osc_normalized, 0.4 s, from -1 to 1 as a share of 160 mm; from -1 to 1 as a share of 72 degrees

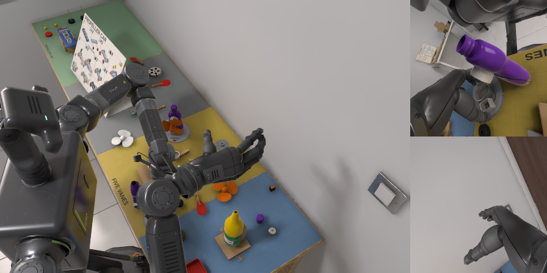R 456 -5 575, 37 90 -24, 92 -31 24, 96, tips 15 -12 123, 21 106 124, 4 106 125, -13 107 122, -28 104 102. L 248 116 30, 21 -13 -97, 50 87 -1, 80, tips 15 1 124, 24 -93 126, 6 -93 126, -10 -42 58, -22 -41 53. Base. Camera 345 -496 1168, 6 64 -77, 100 -10 0

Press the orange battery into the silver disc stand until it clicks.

[0.000, 0.000, 0.000, 0.000, 0.000, 0.000, -1.00, 0.000, 0.000, 0.000, 0.000, 0.000, 0.000, 0.000, 0.000, 0.000, 0.000, 0.000, 0.000, 0.000, 0.000, 0.000, -0.004, -0.001, 0.207, 0.000, 0.000, 0.000, -0.72, -0.001, -0.009, 0.000, 0.000, 0.000, 0.000, 0.000, 0.000, 0.000, 0.001, 0.006, 0.030, 0.000, 0.003, 0.024, 0.000, 0.000, 0.000]
